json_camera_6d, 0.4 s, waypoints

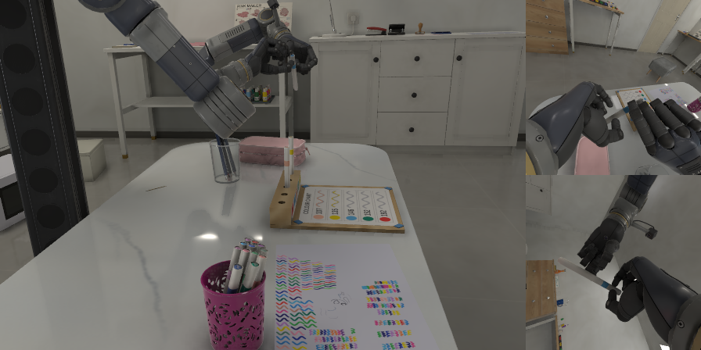R 88 -308 1185, 100 3 -8, 6 -86 51, 1, tips 17 35 106, 19 56 108, 6 45 63, -10 43 56, -22 42 51. L 88 -287 1230, -20 84 -50, -97 -11 21, 14, tips 17 -27 106, 17 -67 108, 7 -44 74, -10 -40 66, -21 -39 60. Base. Camera 404, -3 -94 -33
{"right": {"position": [0.088, -0.308, 1.185], "rotation": [0.051, 0.516, 0.855, 0.064, -0.856, 0.513], "gripper": 0.001, "thumb": [0.017, 0.035, 0.106], "index": [0.019, 0.056, 0.108], "middle": [0.006, 0.045, 0.063], "ring": [-0.010, 0.043, 0.056], "little": [-0.022, 0.042, 0.051]}, "left": {"position": [0.088, -0.287, 1.230], "rotation": [-0.118, -0.528, -0.841, -0.972, -0.111, 0.206], "gripper": 0.014, "thumb": [0.017, -0.027, 0.106], "index": [0.017, -0.067, 0.108], "middle": [0.007, -0.044, 0.074], "ring": [-0.010, -0.040, 0.066], "little": [-0.021, -0.039, 0.060]}, "base": [0.000, 0.000, 0.000]}

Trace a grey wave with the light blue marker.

{"right": {"position": [0.088, -0.308, 1.185], "rotation": [0.051, 0.516, 0.855, 0.064, -0.856, 0.513], "gripper": 0.001, "thumb": [0.017, 0.039, 0.105], "index": [0.020, 0.050, 0.104], "middle": [0.006, 0.045, 0.063], "ring": [-0.010, 0.043, 0.056], "little": [-0.021, 0.042, 0.051]}, "left": {"position": [0.085, -0.272, 1.221], "rotation": [-0.129, -0.532, -0.837, -0.971, -0.103, 0.216], "gripper": 0.014, "thumb": [0.017, -0.026, 0.106], "index": [0.017, -0.068, 0.108], "middle": [0.007, -0.044, 0.074], "ring": [-0.010, -0.040, 0.066], "little": [-0.021, -0.039, 0.060]}, "base": [0.000, 0.000, 0.000]}
